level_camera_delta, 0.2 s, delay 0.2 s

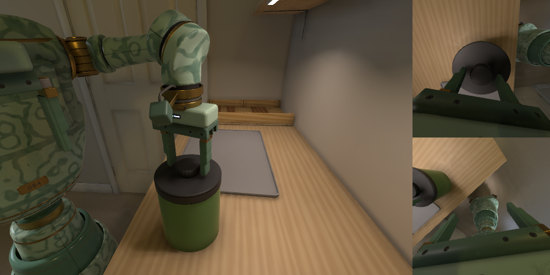R -230 115 174, 0 100 0, -56 0 -83, 110. L -40 211 309, 0 100 0, -90 0 44, 66. Camera 392, -1 45 89, 100 2 0

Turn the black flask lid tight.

R500500500500500500500 L500505500500444500500
